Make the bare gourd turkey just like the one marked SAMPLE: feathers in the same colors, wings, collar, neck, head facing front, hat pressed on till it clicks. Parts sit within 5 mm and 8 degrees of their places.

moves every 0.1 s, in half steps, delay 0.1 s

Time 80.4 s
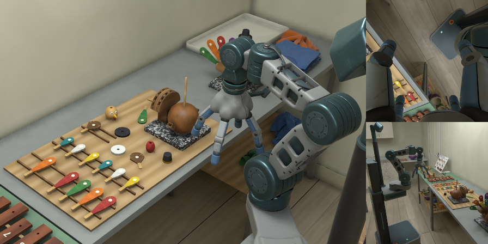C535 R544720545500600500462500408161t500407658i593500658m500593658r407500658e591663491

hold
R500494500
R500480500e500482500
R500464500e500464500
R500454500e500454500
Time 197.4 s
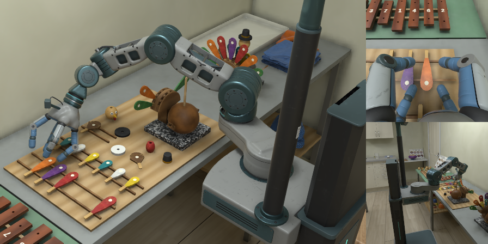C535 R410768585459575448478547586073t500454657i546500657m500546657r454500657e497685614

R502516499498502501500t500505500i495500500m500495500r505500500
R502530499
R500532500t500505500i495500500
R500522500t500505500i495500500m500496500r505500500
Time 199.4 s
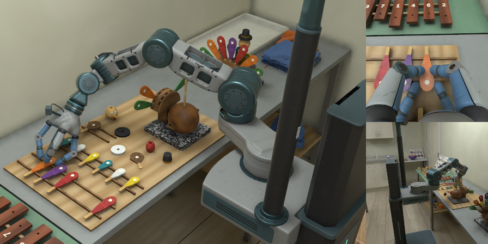C535 R411774585458574447478548585034t500482658i521500657m500535657r465500657e495689615

Rt500505500i495500500
Rt500505500i495500500
Rt500505500i495500500
Rt500505500i495500500
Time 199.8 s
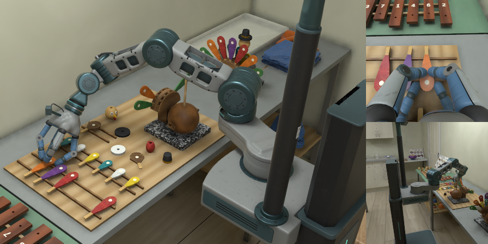C535 R411774585458574447478548585027t500488658i514500658m500535657r465500657e495689615

Rt500505500i495500500
Rt500505500i494500500
Rt500504499i493500499
Ri496500498m500499500r502500500
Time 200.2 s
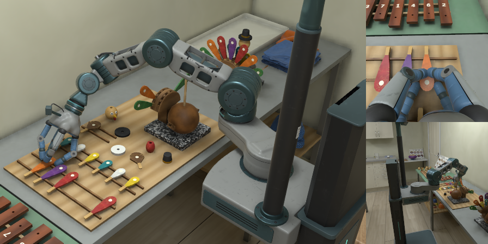C535 R411774585458574447478548585025t500491659i512500659m500535657r465500657e495689615

Rt500505497i493500496m500495499r505500499
hold
Rt500506497i492500496m500495499r505500499
Rt500505497i493500496
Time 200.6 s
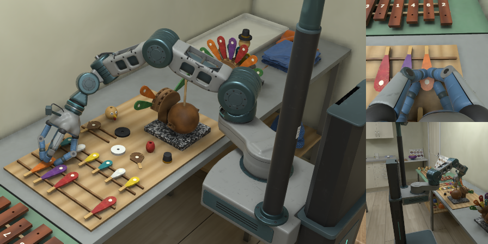C535 R411774585458574447478548585022t500492658i512500659m500533657r467500657e495689615

hold
Ri494500497
Rt500504498i494500497
hold
Ri495500497
hold
Rt500503498
Ri495500497
R500482500
R501458502t500503498
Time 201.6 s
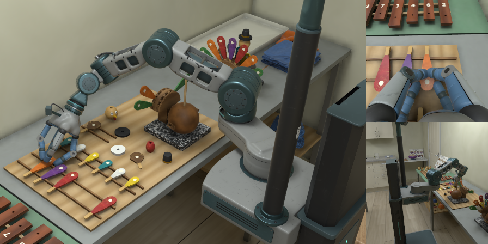C535 R410773585458574447478548585022t500492658i512500658m500533657r467500657e495688615

R509440524503500503500i496500497
R521436552507498506500e541466524
R534442575512492515500e555468535
R544452584518488521500e564466536
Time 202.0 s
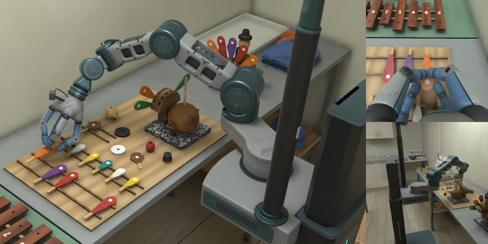C535 R414760595455574450474543587022t500492657i513500657m500533657r468500657e504681619

R551464586522488524500i496500498e572464533
R556470584523488523500t500502499e575466530
R562472584523488522500
R566472580523488522500
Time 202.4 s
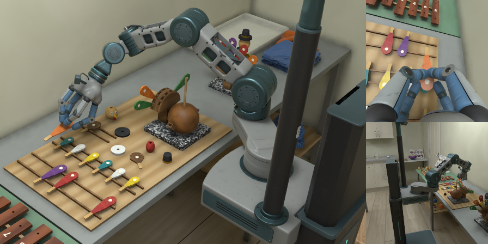C535 R426753613446573458460522589022t500492657i513500657m500533657r468500657e519673626

R569474577524490519500t500502498
R572474576524490519500i497500498
R575474573523490517500
R577474570523490517500t500502499
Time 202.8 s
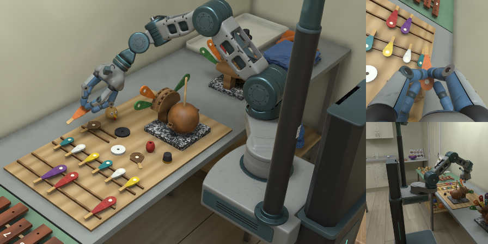C535 R440747630438571466452500588023t500491657i513500657m500533657r468500657e536667630

R578474567523490517500
R581474564524490514500e578488510
R583474563524490514500
R584472561524492514500
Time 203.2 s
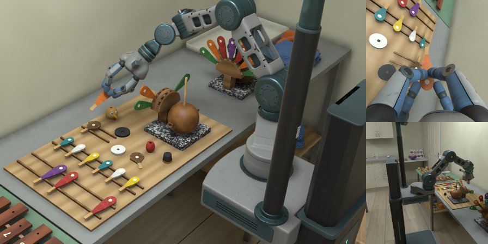C535 R455743643432569473448481583023t500491657i513500657m500533657r468500657e549663632

R585472558524492514500
R586472556526492512500
R590474554526492512500t500501499
R589474553526492512500
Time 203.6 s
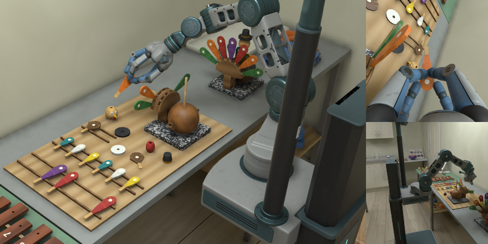C535 R473737655426565482446460574023t500491657i513500657m500533657r468500657e565660631

R591476550528492511500
R594474547528492511500i498500498
R595476544528492511500
R596476542530492512500
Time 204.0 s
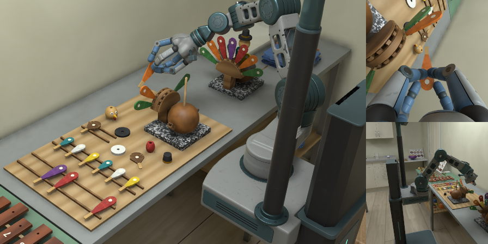C535 R495730667421560492447439559023t500491656i513500656m500533657r468500657e584657629

R598480536534492511500
R599482532536492510500e571502478
R592496518540492511500
R577514500546492511500
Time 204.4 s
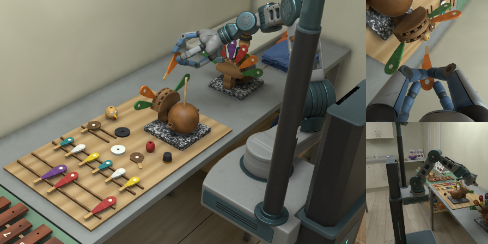C535 R516727674416554503451421537023t500491656i513500656m500533657r468500657e599657625

R543528484538494510500
R506534476521496505500
R491526482509498501500
R493512492
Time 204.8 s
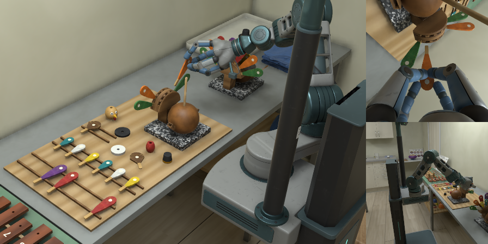C535 R520733671413549510454414520023t500491656i513500656m500533657r468500657e602657622

hold
hold
hold
hold
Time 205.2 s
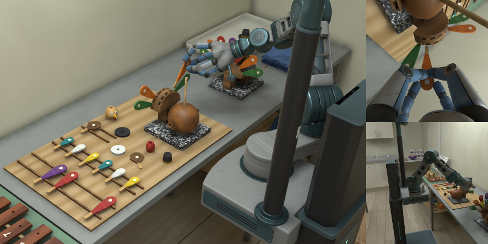C535 R520733671413549510454414520023t500491656i513500656m500533657r468500657e602657622

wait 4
R497500499
R495500498
R494500496501502502500
R494500496
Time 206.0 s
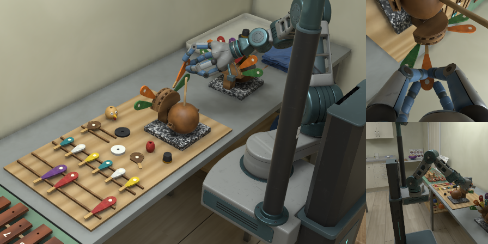C535 R519733670413549510454413520023t500491656i513500656m500533657r468500657e602657622

R495502498
R495504498
R496504495
R496504495
